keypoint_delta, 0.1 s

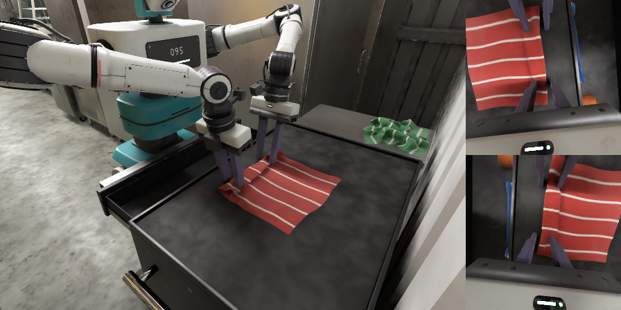R 1 401 532, 15 98 13, 74 -2 -67, 37. L 98 403 643, -11 98 -18, -77 3 64, 36. Base. Camera 1382, 0 53 85, 100 0 0

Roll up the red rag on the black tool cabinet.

R500506500 L500506500501500500501499500
